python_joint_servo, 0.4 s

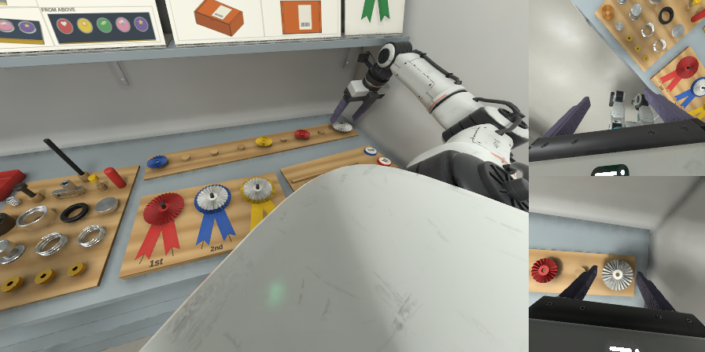R joints 117 109 -97 73 76 -81 1, 279 -795 62, 32 -24 -92, -61 -79 -1, 91. L joints 132 44 -99 103 -55 103 -102, 382 198 248, 0 0 -100, 30 -95 0, 128. Torso joints 284. Base. Head -52 46. Camera 120 -63 415, 43 -55 -72, -78 -62 0
right.servo_j([2.035, 1.906, -1.700, 1.277, 1.332, -1.410, 0.012])
right.gripper.move(0.091)
left.servo_j([2.309, 0.773, -1.723, 1.801, -0.966, 1.803, -1.773])
left.gripper.move(0.128)
torso.move(0.284)
base.move(0.000, 0.000, 0.000)
head.move(-0.902, 0.801)

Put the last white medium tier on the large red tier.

right.servo_j([2.030, 1.907, -1.736, 1.257, 1.347, -1.358, -0.002])
head.move(-0.901, 0.800)
